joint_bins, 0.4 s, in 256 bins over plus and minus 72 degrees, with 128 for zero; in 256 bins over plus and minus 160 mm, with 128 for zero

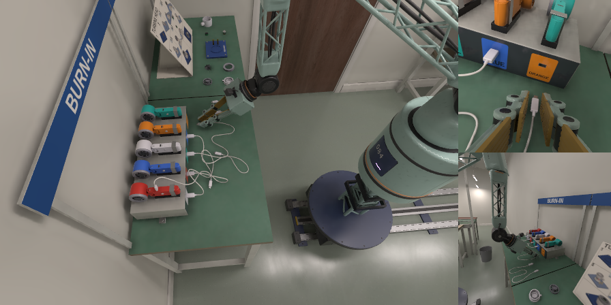R joints 28 59 123 -29 -53 171, 825 -277 29, 78 3 -63, 12 -99 11, 21. Torso joints 193. Base. Camera 762 433 892, -4 -52 -85, -100 8 -1

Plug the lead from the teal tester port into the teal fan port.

128 128 128 127 127 128 0 128 128 128 128
